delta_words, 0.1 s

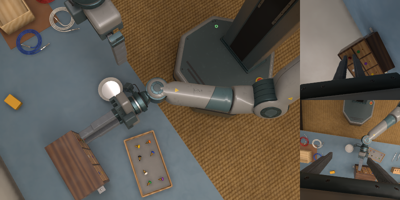R -103 601 281, 0 100 0, 56 0 -83, 128. L -194 870 78, -83 0 -55, 23 91 -34, 20. Camera 1803, 0 98 21, 100 0 0

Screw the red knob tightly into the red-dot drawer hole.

R right 0 tipaway 0 L up 1 tipnear 7 tipright 5 close 20
